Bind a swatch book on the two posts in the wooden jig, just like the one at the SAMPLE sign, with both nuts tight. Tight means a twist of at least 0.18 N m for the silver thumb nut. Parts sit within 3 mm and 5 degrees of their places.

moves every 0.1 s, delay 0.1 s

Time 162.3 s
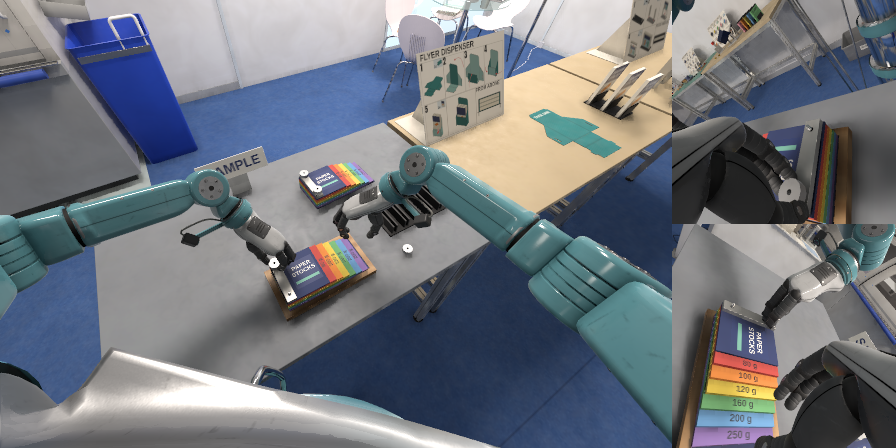C553 R509633341500600500400500509039t515520624i521574626m504574625e570577281 L461642327500600501408500540018t515470624i521436625m504438625e391576291

L500500500500562500500t500484496i500511497m500504499e546496533
L500500500500553501500t500493499i500505499m500502500
L500500500500540502500t500501500i500499500m500499500
L500500499500516502500
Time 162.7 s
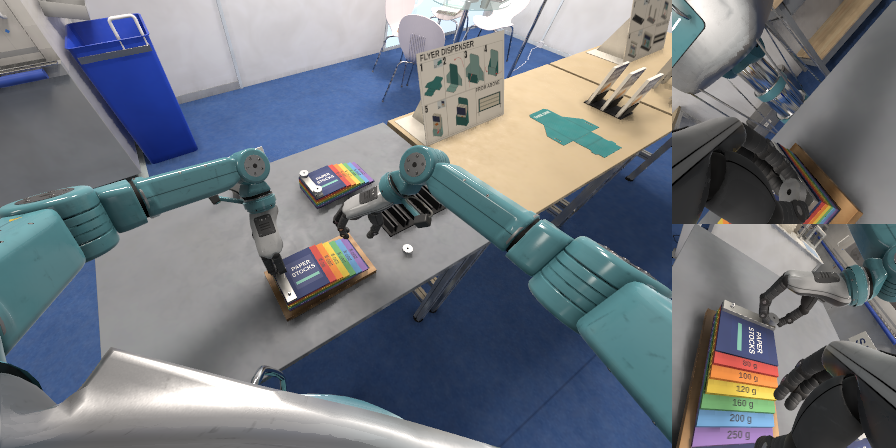C553 R509633340500600500400500509039t515520624i521574626m504574625e570577281 L461642327502600500469500595019t515470624i521436625m504438625e409575304

L500500499500490501500t500502499i500499499m500498499
L500500499500465500500t500502500i500498500m500498500e476501488
L500501499500449500500t500503500i500497500m500496500
L499500499499441500500m500497500
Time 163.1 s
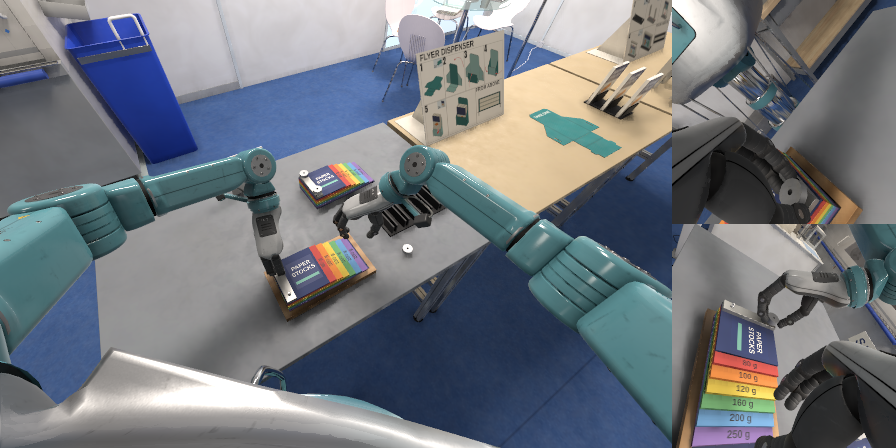C553 R509633341500600500400500509039t515520624i521574626m504574625e570577281 L461642327501600501462500592023t515473624i521434625m504436625e407576303

L499500499499439500500m500496500
L500500500500442500500e459492470
L501500500500446499500
L501499499500450499500
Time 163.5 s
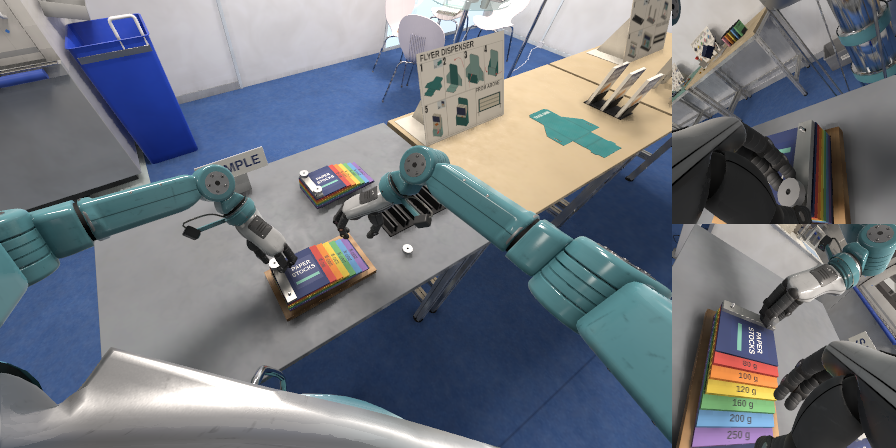C553 R509633341500600500400500509039t515520624i521574626m504574625e570577281 L461642327499600500405499532029t515475624i521431625m504432625e390574291

L501499499500453499500e480496477
L501500499501456499500e488510474
L502500499501456499500i500499500e497529467
L502500499500451500500e507542463
